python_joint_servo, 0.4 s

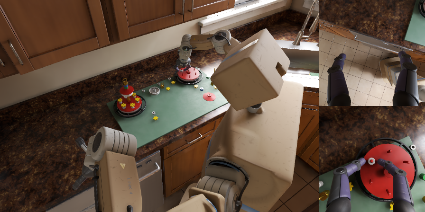R joints 102 45 -126 58 -61 -5 -108, 518 -587 67, 26 -39 -88, -84 -55 0, 29, tips 0 -24 146, 0 21 147. L joints 156 56 -126 120 -73 18 -128, 407 350 294, 46 -8 -88, -17 -98 0, 126, tips 0 75 146, 0 -74 147. Torso joints 566. Base. Camera 31 528 917, 37 -60 -70, -87 -49 -4
right.servo_j([1.779, 0.780, -2.193, 1.004, -1.072, -0.092, -1.884])
right.gripper.move(0.029)
right.move_thumb(0.000, -0.024, 0.146)
right.move_index(0.000, 0.021, 0.147)
left.servo_j([2.721, 0.984, -2.191, 2.098, -1.276, 0.309, -2.242])
left.gripper.move(0.126)
left.move_thumb(0.000, 0.075, 0.146)
left.move_index(0.000, -0.074, 0.147)
torso.move(0.566)
base.move(0.000, 0.000, 0.000)

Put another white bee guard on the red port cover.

right.servo_j([1.813, 0.792, -2.195, 1.028, -1.083, -0.087, -1.917])
right.gripper.move(0.027)
right.move_thumb(0.000, -0.022, 0.146)
left.servo_j([2.722, 0.985, -2.191, 2.099, -1.276, 0.310, -2.242])
